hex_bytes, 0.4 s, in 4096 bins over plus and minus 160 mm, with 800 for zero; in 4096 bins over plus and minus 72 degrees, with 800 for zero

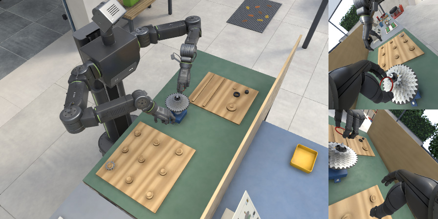R -46 1048 769, 0 100 0, 100 0 -3, 64, tips 12 1 104, 20 77 105, 5 77 105, -8 34 55, -18 33 50. L 45 1048 986, -2 100 0, 22 0 97, 37, tips 13 -14 105, 20 -63 106, 5 -64 105, -8 -34 52, -18 -34 47. Base. Camera 1259, -3 78 63, 100 4 0

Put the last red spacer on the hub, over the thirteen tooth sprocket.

7FD7FD80080080080034980080080080080080080080080080080080080080080085C71A934800800800BB1800800800800800800800802801800800800800800800800800800
